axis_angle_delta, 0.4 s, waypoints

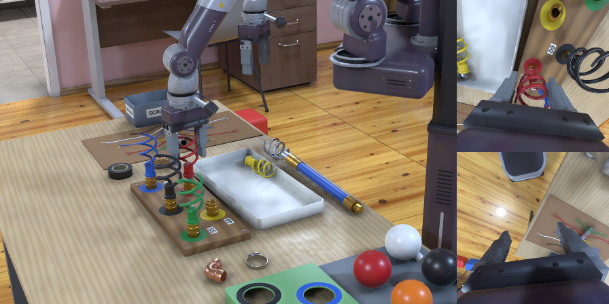R 413 26 178, 0 0 -100, 0 100 0, 94. L 347 513 111, 0 -1 -100, 46 89 -1, 61. Camera -513 1854 803, 45 -80 -40, -88 -47 -4

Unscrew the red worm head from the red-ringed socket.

right position: 0.0 0.0 0.0; rotation: 0.70 -0.71 -0.04 0.1
left position: 0.0 0.0 0.0; rotation: 0.00 -0.01 -1.00 56.4
